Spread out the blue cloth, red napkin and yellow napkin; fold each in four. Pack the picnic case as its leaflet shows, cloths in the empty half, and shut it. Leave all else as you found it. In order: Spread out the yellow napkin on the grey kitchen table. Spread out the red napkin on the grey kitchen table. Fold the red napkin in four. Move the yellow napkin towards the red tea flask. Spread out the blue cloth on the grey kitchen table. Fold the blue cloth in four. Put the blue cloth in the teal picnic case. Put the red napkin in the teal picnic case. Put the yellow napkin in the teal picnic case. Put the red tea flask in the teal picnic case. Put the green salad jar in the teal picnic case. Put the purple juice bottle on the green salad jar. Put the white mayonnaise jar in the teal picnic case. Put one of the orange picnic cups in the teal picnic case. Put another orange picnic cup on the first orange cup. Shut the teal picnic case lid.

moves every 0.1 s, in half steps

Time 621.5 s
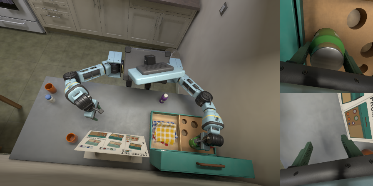C564 R458735316524597497485500401072e407721372 L641755275500600500520500598074e649718350

L500512500
L500512500
L500512500
L500510502
L500510502
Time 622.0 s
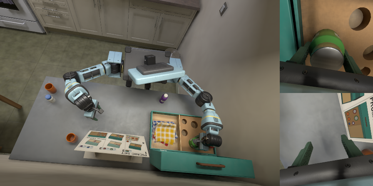C564 R458735316524597497485500401072e407722372 L642759275500600500520500598074e650720350

L500510500
L498512500
L498510500
L500506500
L500500500
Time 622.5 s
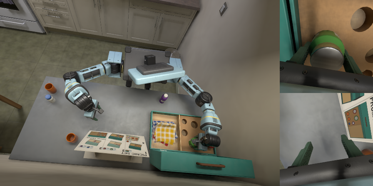C564 R458735316524597497485500401072e407721372 L642762275500600500520500598074e650722350

hold
hold
L500500500500500500514
hold
hold
